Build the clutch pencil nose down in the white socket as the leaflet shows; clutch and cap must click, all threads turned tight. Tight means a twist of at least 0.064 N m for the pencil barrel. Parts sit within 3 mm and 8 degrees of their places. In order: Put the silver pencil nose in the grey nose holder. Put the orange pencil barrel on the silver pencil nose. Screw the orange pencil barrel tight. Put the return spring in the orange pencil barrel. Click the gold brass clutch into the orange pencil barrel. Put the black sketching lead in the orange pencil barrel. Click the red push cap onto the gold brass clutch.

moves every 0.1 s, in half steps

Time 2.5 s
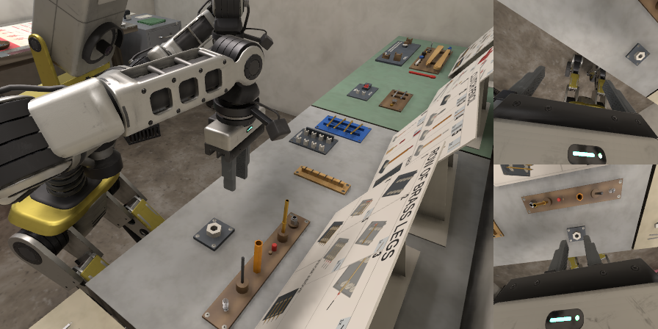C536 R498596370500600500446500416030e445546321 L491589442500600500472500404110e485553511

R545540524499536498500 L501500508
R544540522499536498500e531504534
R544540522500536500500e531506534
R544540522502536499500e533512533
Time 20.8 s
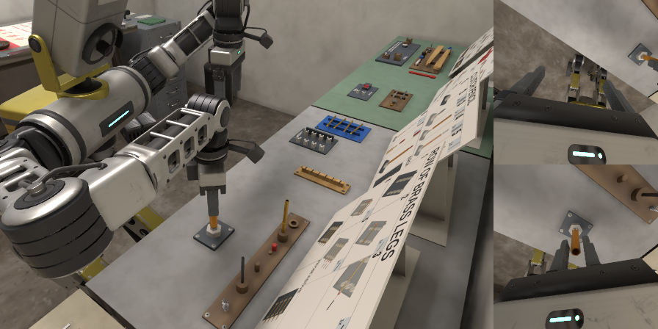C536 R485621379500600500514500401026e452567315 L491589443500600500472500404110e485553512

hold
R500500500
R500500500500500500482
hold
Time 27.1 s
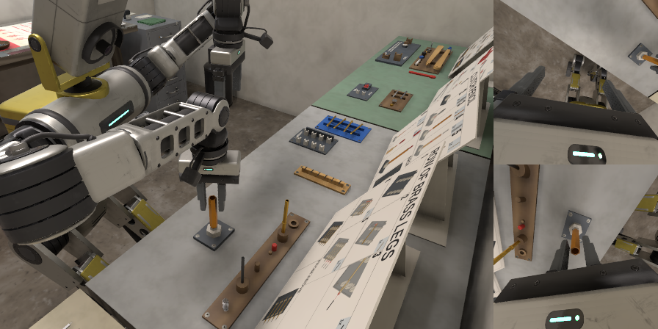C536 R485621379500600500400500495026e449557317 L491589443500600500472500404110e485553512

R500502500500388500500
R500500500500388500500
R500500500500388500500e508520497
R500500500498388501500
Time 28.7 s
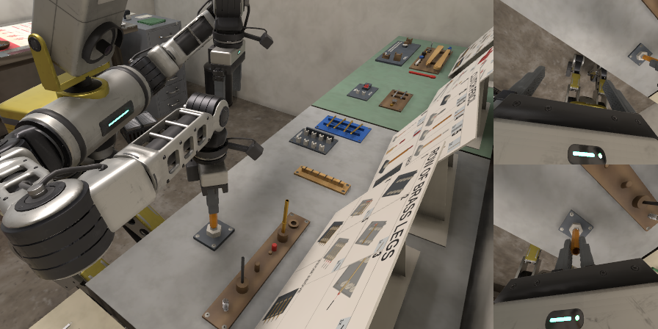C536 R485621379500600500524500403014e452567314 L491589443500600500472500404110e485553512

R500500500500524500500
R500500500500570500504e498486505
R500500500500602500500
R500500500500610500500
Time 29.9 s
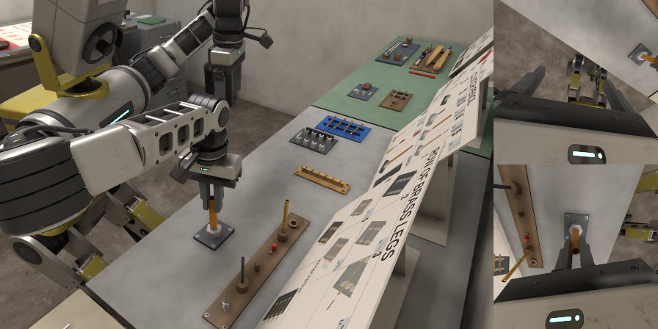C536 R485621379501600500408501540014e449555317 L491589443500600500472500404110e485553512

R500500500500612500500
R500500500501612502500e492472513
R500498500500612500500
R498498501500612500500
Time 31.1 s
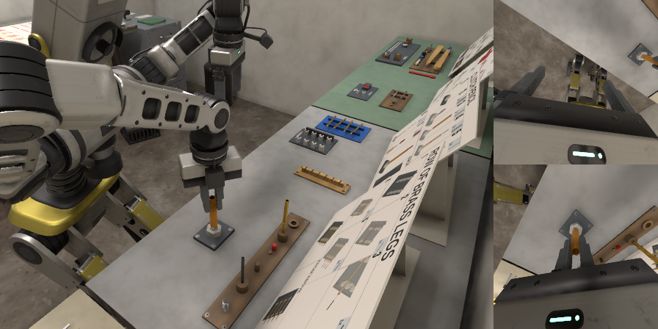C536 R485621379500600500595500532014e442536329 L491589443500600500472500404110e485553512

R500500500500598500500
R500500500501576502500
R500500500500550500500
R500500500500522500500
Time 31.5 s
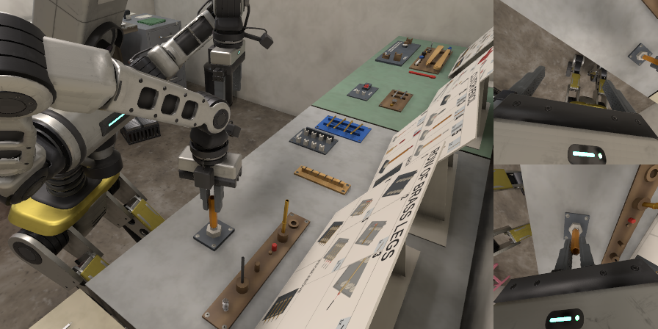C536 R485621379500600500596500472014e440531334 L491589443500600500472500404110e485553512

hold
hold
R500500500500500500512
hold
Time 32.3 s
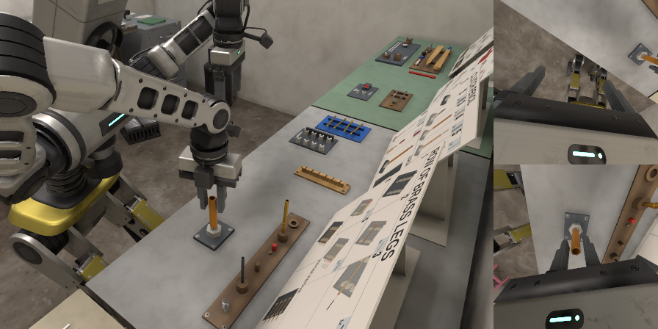C536 R485621379500600500598500478026e440532334 L491589443500600500472500404110e485553512

R500500500500412500500
R500500500500392500500
R500500500500388500500e513530472
R500500500500388500500
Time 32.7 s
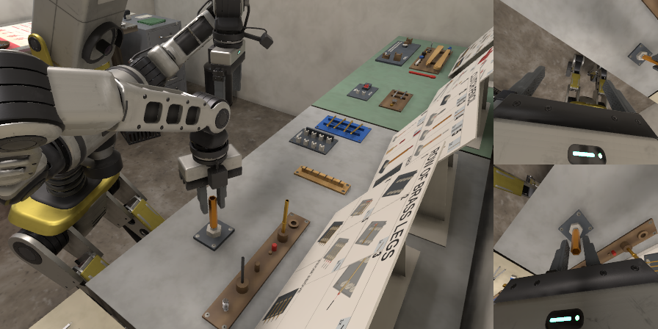C536 R485621379500600500584500554026e442538328 L491589443500600500472500404110e485553512

R500500500500388500500
R500500500500388500500
R500500500500388500500
R500500500500388500500e509526484
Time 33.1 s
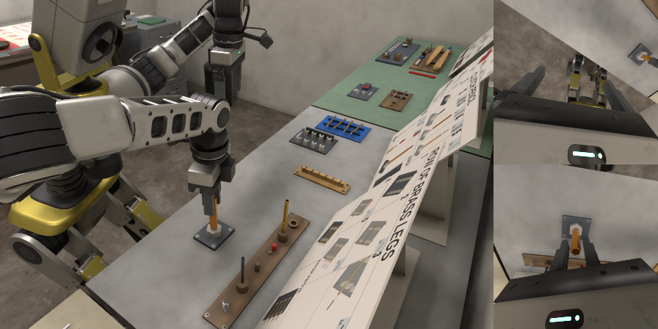C536 R485621379500600500516500599026e445545322 L491589443500600500472500404110e485553512

R500500500500388500500
R500500500500388500500
R500500500500388500500
R500500500500388500500e509524488
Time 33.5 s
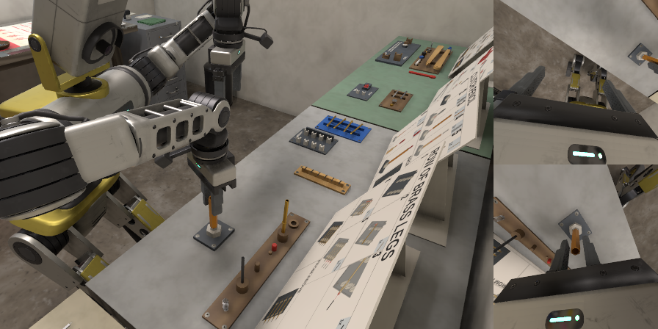C536 R485621379500600500437500578026e448551319 L491589443500600500472500404110e485553512

R500500500500388500500
R500502500500388500500
R500502500500388500500
R500500500500388500500e506520494
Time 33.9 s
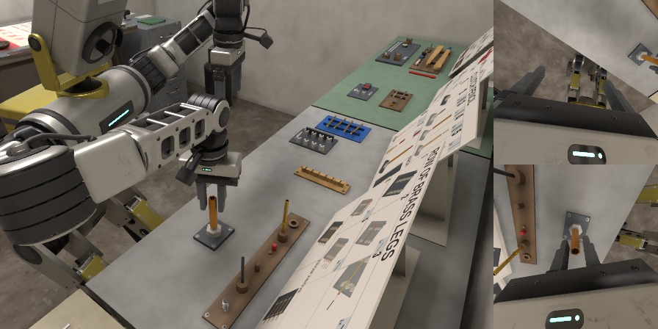C536 R485621379500600500400500505026e449557317 L491589443500600500472500404110e485553512

R500500500500388500500
R500500500500388500500
R500500500500388500500e507522495
R500500500500388500500
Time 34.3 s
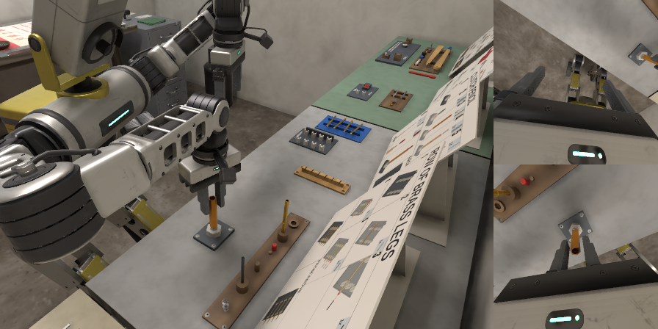C536 R485621379500600500429500429026e451562315 L491589443500600500472500404110e485553512

R501500502500388500500e506516498
R500500500498388501500
R500500500498392501500
R500502500500410500500
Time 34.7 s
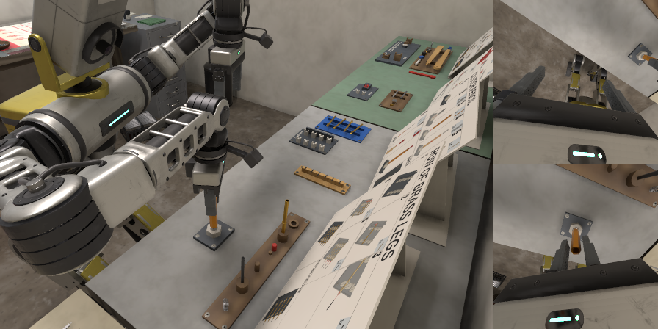C536 R485621379500600500502500400026e452566315 L491589443500600500472500404110e485553512

R500500500500436500500
R500500500500466500500
R500500500500488500500
R500500500
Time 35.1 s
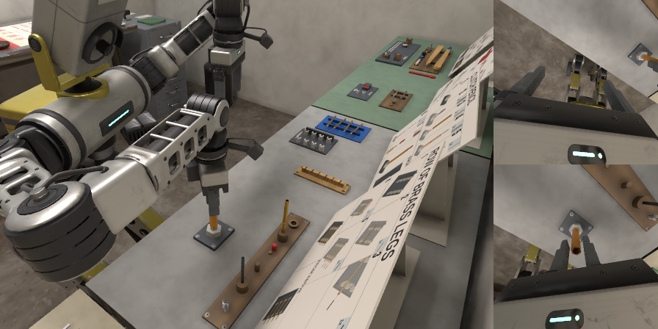C536 R485621379500600500524500403026e453568314 L491589443500600500472500404110e485553512

R500500500500500500482
hold
hold
hold
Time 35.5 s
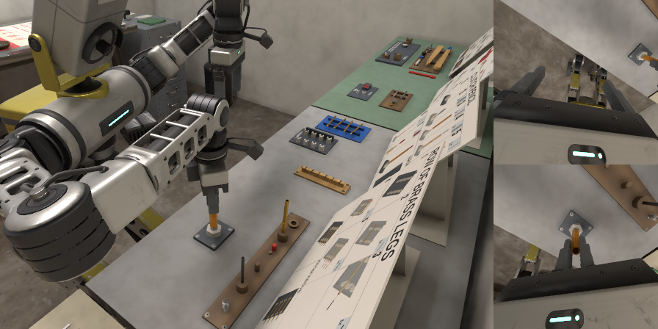C536 R485621379500600500524500403014e453568314 L491589443500600500472500404110e485553512

R500500500500508500500e498492501
R500500500500548500500e497486503
R500500500500588500504
R500500500500608500500
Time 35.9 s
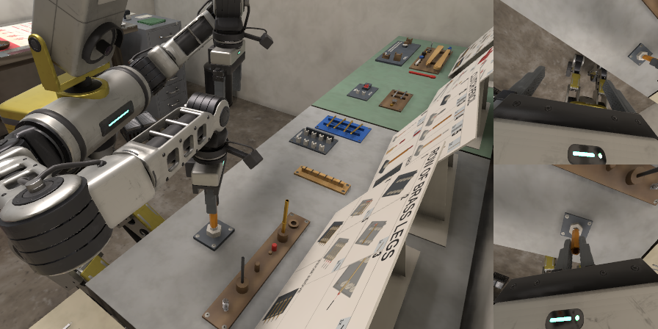C536 R485621379500600500480500402014e452566315 L491589443500600500472500404110e485553512

R500500500500612500500e493476505
R500500500500612500500
R500500500500612500500
R498500501500612500500e493478505
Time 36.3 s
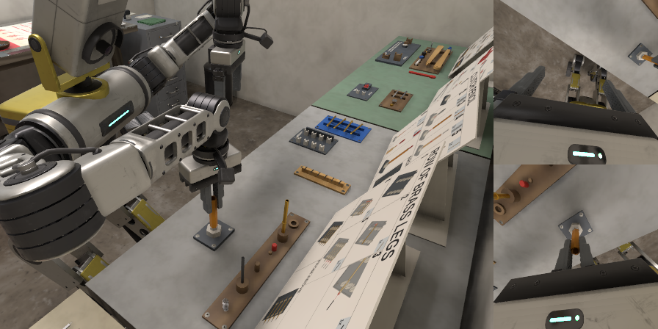C536 R485621379500600500414500449014e451561316 L491589443500600500472500404110e485553512

R498500501500612500500
R498500501500612500500
R500500500500612500500e492476507
R500500500500612500500
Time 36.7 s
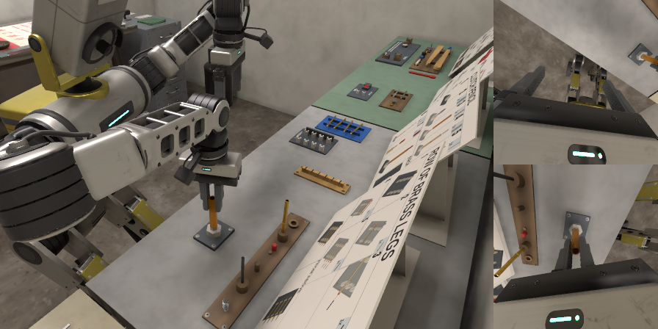C536 R485621379500600500402500519014e449556317 L491589443500600500472500404110e485553512

R500500500500614500500
R500500500502614499500e489472510
R498500501500612500500
R498500501500612500500
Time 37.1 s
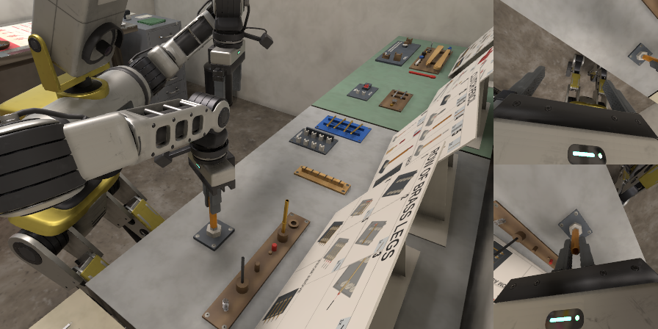C536 R485621379500600500449500586014e447551319 L491589443500600500472500404110e485553512

R500500500500612500500
R500500500500612500500e489468517
R500500500500612500500
R498500501500612500500
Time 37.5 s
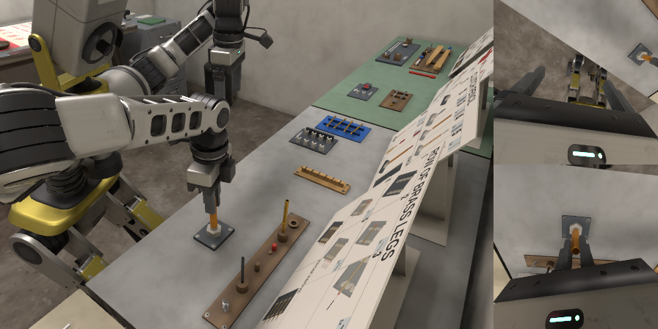C536 R485621379500600500530500595014e445545323 L491589443500600500472500404110e485553512

R500500500500612500500
R500500500500612500500e486466526
R500500500500612500500
R498500501500612500500
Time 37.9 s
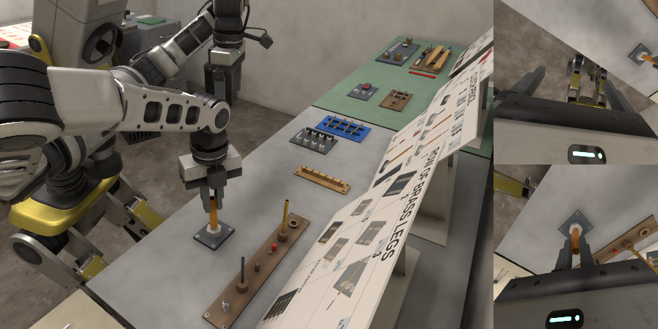C536 R485621379500600500591500542014e442538328 L491589443500600500472500404110e485553512

R500498500500608500500
R500498500500588500500
R500500500500564500500
R500500500500536500500
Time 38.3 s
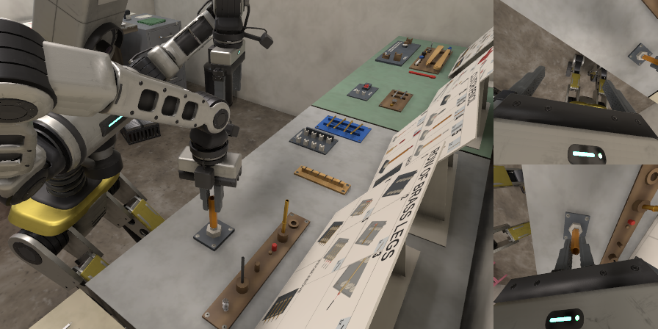C536 R485621379500600500596500474014e440533333 L491589443500600500472500404110e485553512

hold
hold
R500500500500498500512
hold
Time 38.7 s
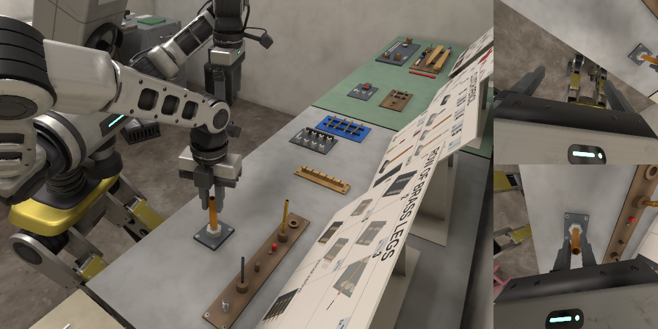C536 R485621379500600500596500472019e440532334 L491589443500600500472500404110e485553512

hold
hold
R500500500500494500500
R500500500500454500500
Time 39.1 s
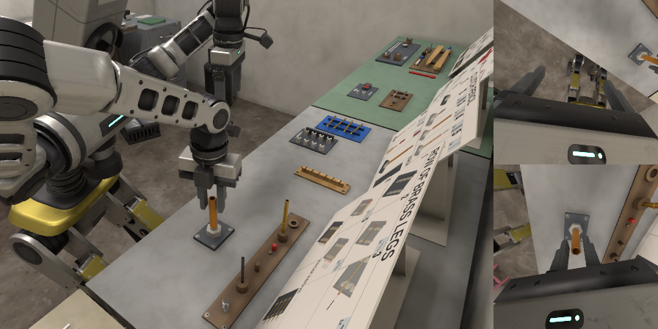C536 R485621379500600500597500474026e440532334 L491589443500600500472500404110e485553512

R500500500501412502500
R500500500501392502500e515528469
R500500500500388500500
R500500500500388500500
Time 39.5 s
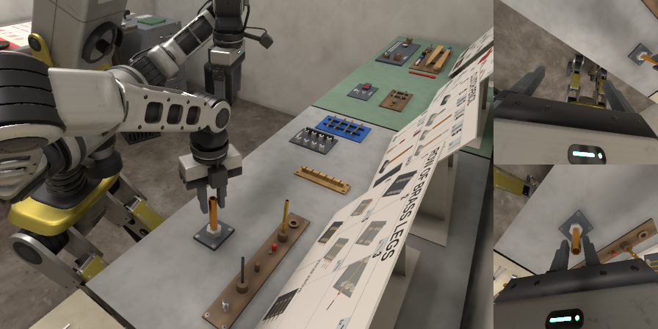C536 R485621379500600500584500554026e443538328 L491589443500600500472500404110e485553512

R500500500500388500500
R500500500500388500500
R500500500500388500500
R500500500500388500500e509526484
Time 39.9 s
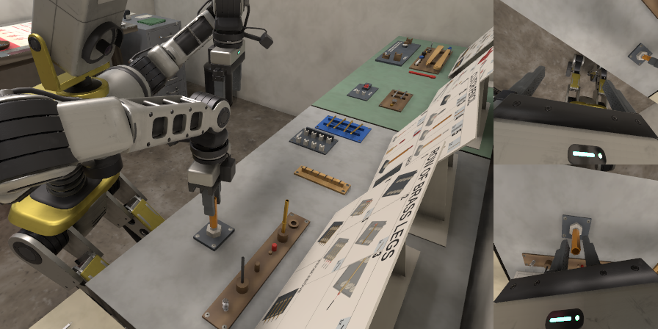C536 R485621379500600500516500599026e446546322 L491589443500600500472500404110e485553512

R500500500500388500500
R500500500500388500500
R500502500500388500500
R500500500500388500500e507524489
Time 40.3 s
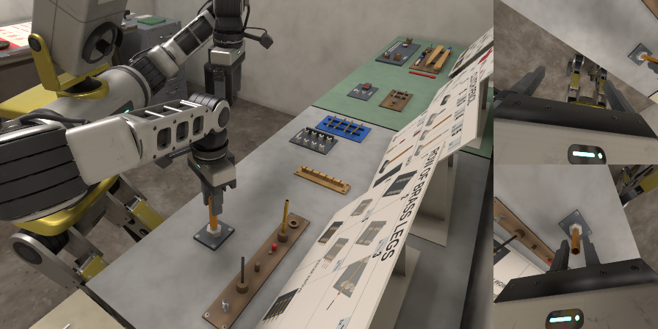C536 R485621379500600500437500578026e448552319 L491589443500600500472500404110e485553512

R500500500500388500500
R500500500500388500500
R500500500500388500500e508522493
R500500500500388500500
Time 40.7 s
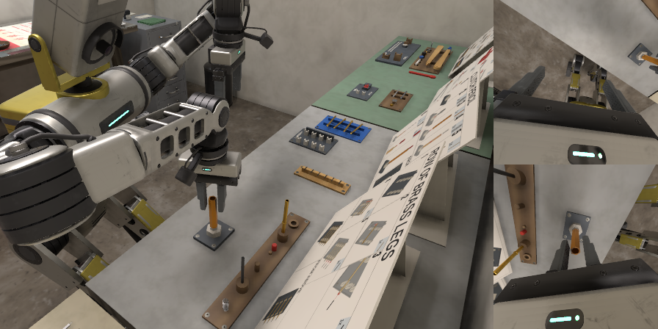C536 R485621379500600500400500505026e449557317 L491589443500600500472500404110e485553512

R500500500500388500500
R500502500498388501500e507520495
R500500500498388501500
R500500500500388500500
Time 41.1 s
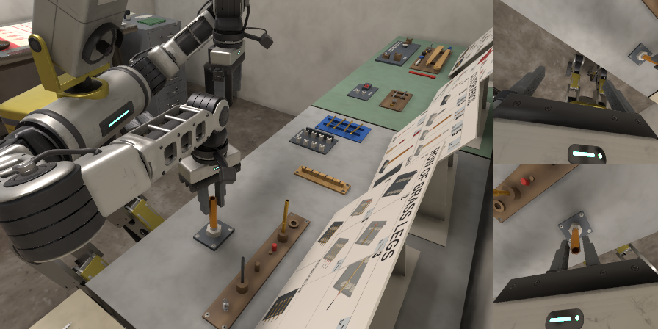C536 R485621379500600500429500430026e451562316 L491589443500600500472500404110e485553512

R500500500501388502500e507520495
R500500500500388500500
R501500502500392500500
R500500500500410500500
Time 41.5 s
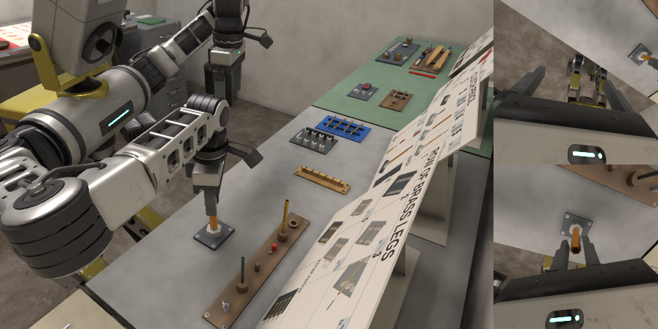C536 R485621379500600500493500400026e452567314 L491589443500600500472500404110e485553512

R500500500500434500500e503506501
R500500500498466501500
R500500500
R500502500500498500500
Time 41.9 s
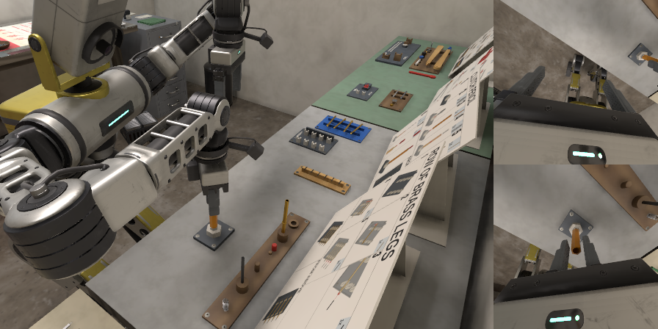C536 R485621379500600500524500403026e453567315 L491589443500600500472500404110e485553512

R500502500500500500482
R500500500
hold
hold
R500500500500508500500
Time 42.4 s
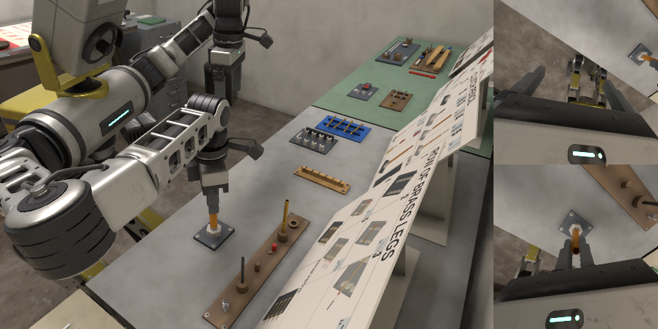C536 R485621379500600500524500403014e453567315 L491589443500600500472500404110e485553512

R500500500500546500504
R500500500500588500500
R500500500500608500500e492478503
R500500500500612500500
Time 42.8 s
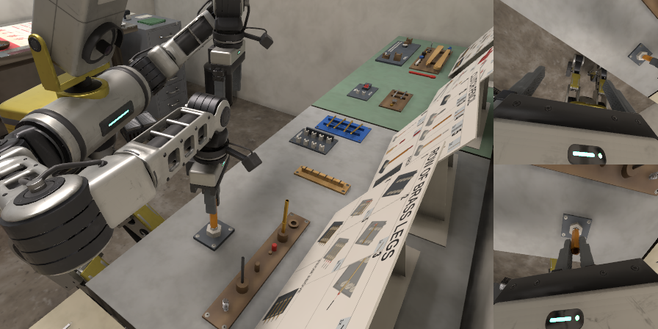C536 R485621379500600500470500405014e452565315 L491589443500600500472500404110e485553512

R498500501500612500500
R498500501500612500500
R498500501500612500500e491474505
R500500500500612500500
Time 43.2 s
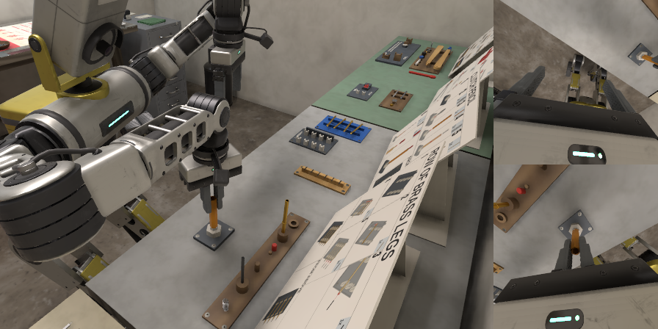C536 R485621379500600500409500458014e450561316 L491589443500600500472500404110e485553512

R500498500500612500500
R500498500500612500500
R498498501500612500500e492474507
R498500501500614500500
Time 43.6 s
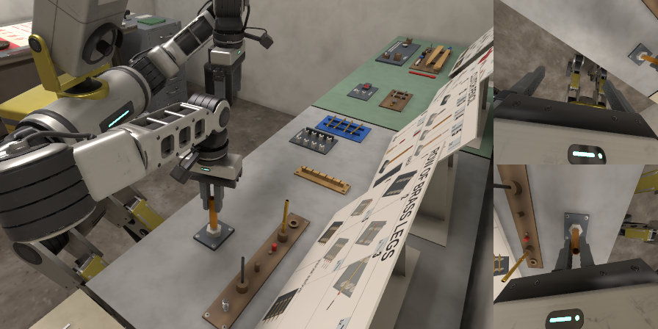C536 R485621379500600500404500530014e449556317 L491589443500600500472500404110e485553512

R498500501500614500500
R500500500500612500500e490472512
R500500500500612500500
R500498500500612500500
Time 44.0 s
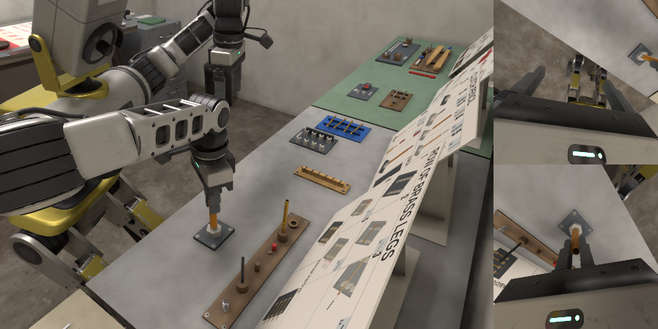C536 R485621379500600500468500595014e447550320 L491590443500600500472500404110e485553512

R500498500500612500500e490470514
R498500501500612500500
R498500501500612500500
R498500501500612500500e487468522
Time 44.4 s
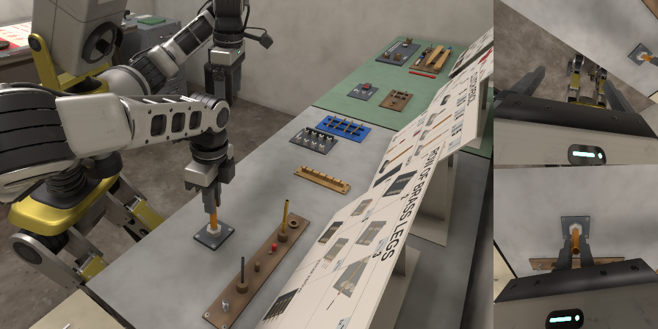C536 R485621379501600500549500587014e445544323 L491589443500600500472500404110e485553512

R500500500501612502500
R500498500501612502500
R498498501500612500500e485464531
R498498501500608500500
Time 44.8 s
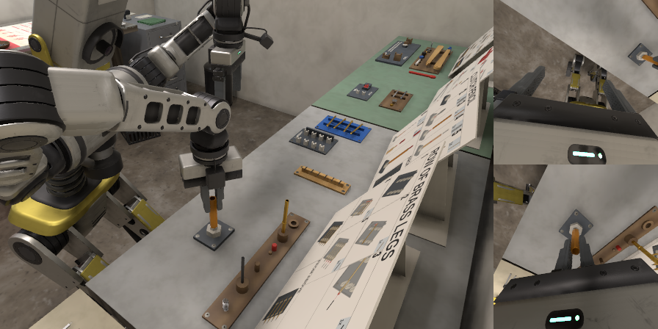C536 R485621379500600500595500532014e442537329 L491589443500600500472500404110e485553512

R498500501500588500500
R500500500500564500500
R500498500500536500500
hold
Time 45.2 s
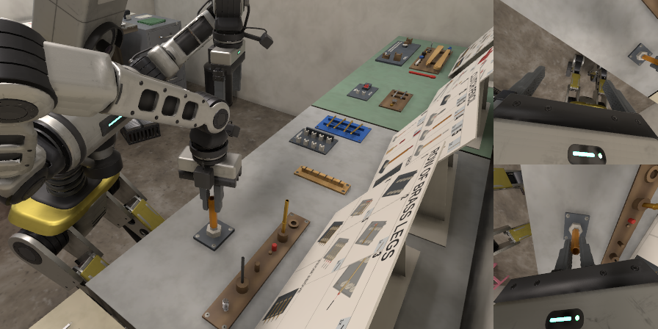C536 R485621379500600500597500475014e440532333 L491589443500600500472500404110e485553512

hold
hold
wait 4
R500498500500502500516
hold
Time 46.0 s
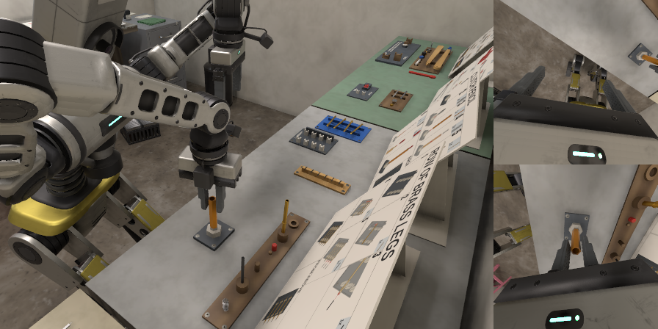C536 R485621379500600500596500472031e440532333 L491589443500600500472500404110e485553512

hold
hold
R500494500500494500500
R500482500500482500500
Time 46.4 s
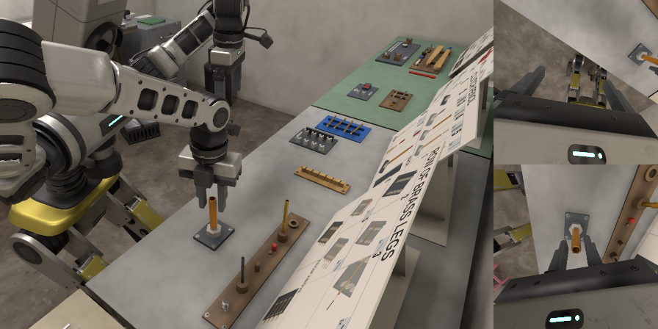C536 R485620379500600500596500474030e440532333 L491589443500600500472500404110e485553512

R501472497500462500500
R501464491500438500500
R503462484500416500500
R505462473498404501500
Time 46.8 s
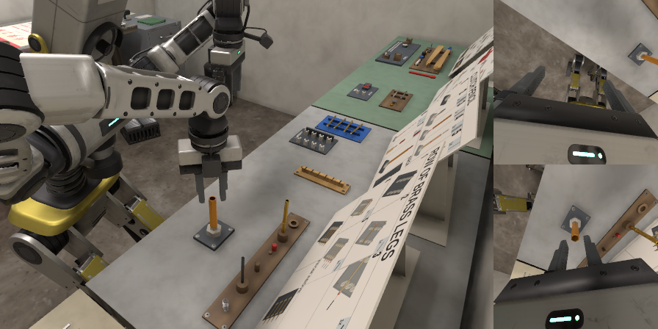C536 R485612376500600500597499526030e438535327 L491589443500600500472500404110e485553512

R508466463498398501500
R508474457501396502500e491532457
R510484452501394502500e492534458
R509492448500394500500e492536458
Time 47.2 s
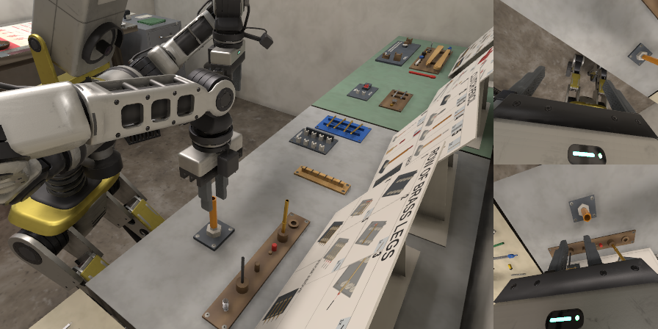C536 R487607367500600500551500586030e436542318 L491589443500600500472500404110e485553512

R511500447500396500500e492540460
R511506447499396498500e492540465
R509512448500394500500e492540467
R510516450500394500500e493538469
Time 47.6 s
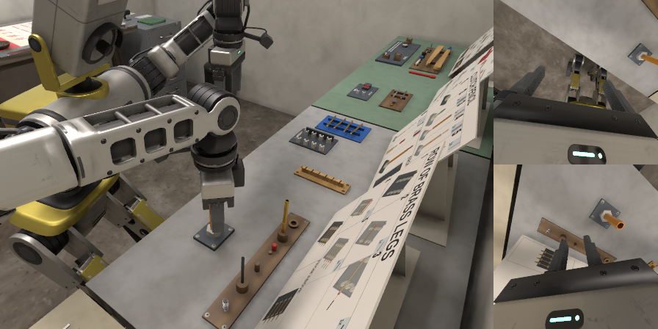C536 R489608355500600501475499597030e435551309 L491589443500600500472500404110e485553512

R510520452500396500500e492536473
R508524452500396500500e491536476
R507526455500394500500e492536477
R508530457499394498500e493534481
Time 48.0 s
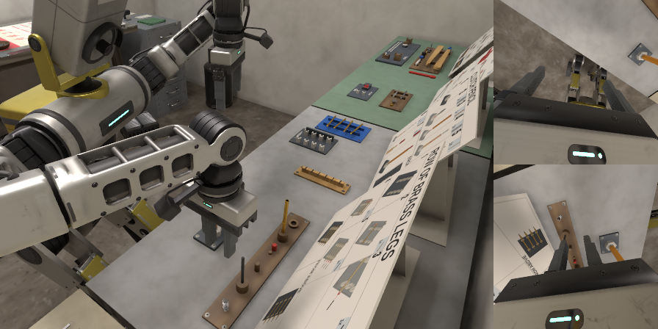C536 R491613346500600501420499559030e433559304 L491589443500600500472500404110e485553512

R509534461499394498500e494534483
R508538463500394500500e497536484
R507542466498396501500e495532485
R504546471500396500500e496528489
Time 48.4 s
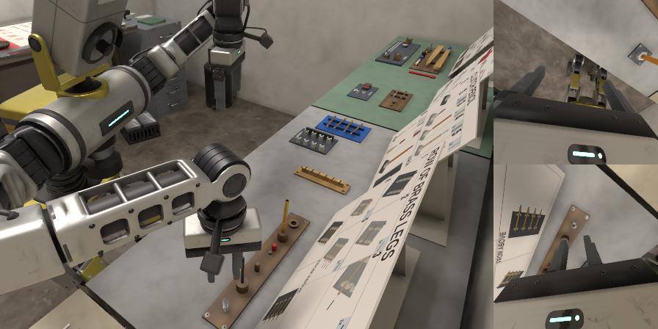C536 R493622337500600500403500476030e432566300 L491589443500600500472500404110e485553512

R503544480500400500500
R503542486500410500500
R502536493500428500500
R501526496500448500500
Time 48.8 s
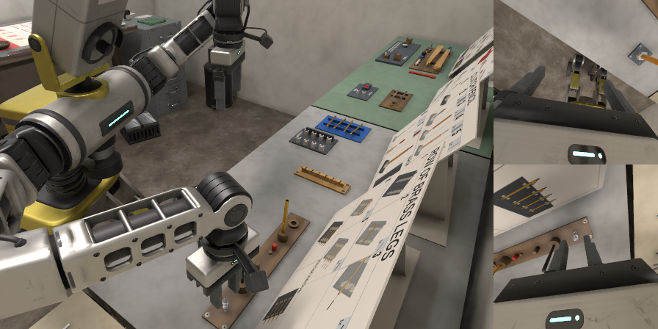C536 R493631335500600500434500425030e431572299 L491589443500600500472500404110e485553512

R500516500499468498500
R500506500499486498500
R500502500500496500500
hold
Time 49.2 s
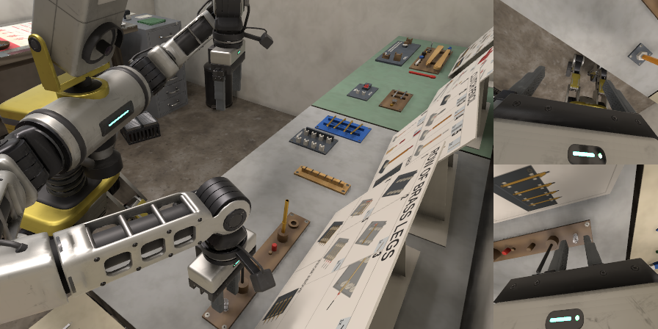C536 R494632335500600500442500418030e431573298 L491589443500600500472500404110e485553512

hold
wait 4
R500508500
R500516500
R500518500
